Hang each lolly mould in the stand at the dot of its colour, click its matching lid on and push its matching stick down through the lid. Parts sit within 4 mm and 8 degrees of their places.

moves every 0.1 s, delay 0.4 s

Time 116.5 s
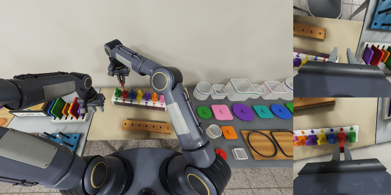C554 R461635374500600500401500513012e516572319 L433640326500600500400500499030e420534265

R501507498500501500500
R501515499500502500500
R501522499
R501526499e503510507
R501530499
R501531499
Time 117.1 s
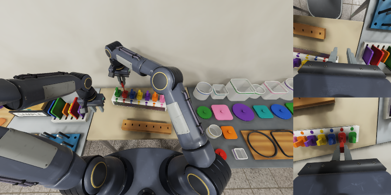C554 R461638374500600500401500515012e517572319 L433640326500600500400500499030e420534265

R502527499
R502521499500500500518
R502510499
R502501499
R501499499
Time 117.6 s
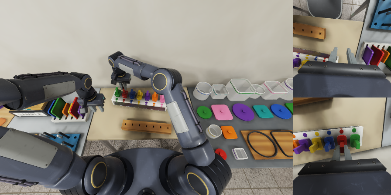C554 R461651374500600500401500515012e518577322 L433640326500600500400500499030e420534265

hold
hold
R501498499
hold
hold
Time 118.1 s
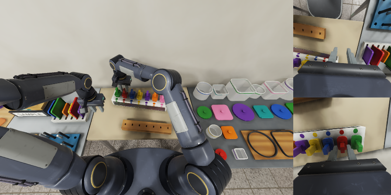C554 R461655374500600499401500515030e518578322 L433640326500600500400500499030e420534265

hold
R501487499
R501474498500500500540
R500465492501500500540
R501465485501500500540
R502469474500500500540
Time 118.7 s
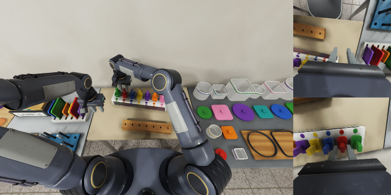C554 R461654374500600499401500515030e518578322 L433640326500600500400500499030e420534265

R502475466500500500540
R501482467500500500532
R501487473
R501493484
hold
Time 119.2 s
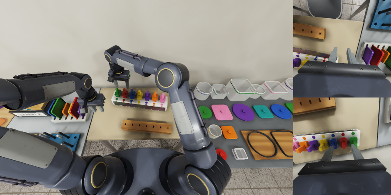C554 R461637365500600500401500515065e520567317 L433640326500600500400500499030e420534265

hold
R501499499
hold
hold
hold
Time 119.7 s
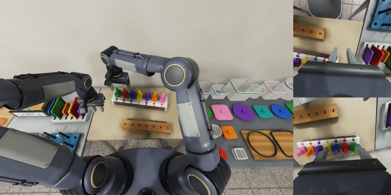C554 R461633356500600500401500515090e524559312 L433640326500600500400500499030e420534265

hold
hold
hold
hold
hold
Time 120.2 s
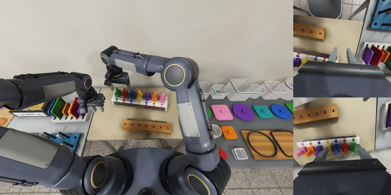C554 R461632356500600500401500515090e524559312 L433640326500600500400500499030e420534265

hold
hold
hold
hold
hold
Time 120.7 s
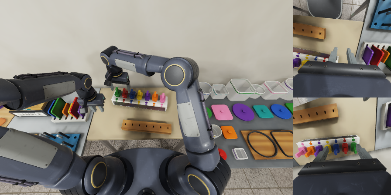C554 R461632356500600500401500515090e524559312 L433640326500600500400500499030e420534265

done
